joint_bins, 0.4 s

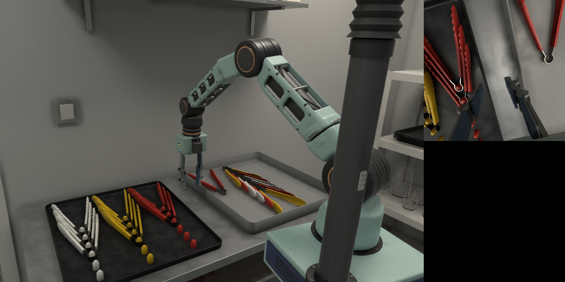R joints -21 47 -7 80 6 53 2, 592 177 98, 0 1 -100, 19 -98 -1, 50. Torso joints 425. Base. Camera -447 525 614, 88 -36 -31, -37 -93 3

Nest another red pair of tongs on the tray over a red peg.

134 131 128 124 128 129 122 92 128 128 128 128
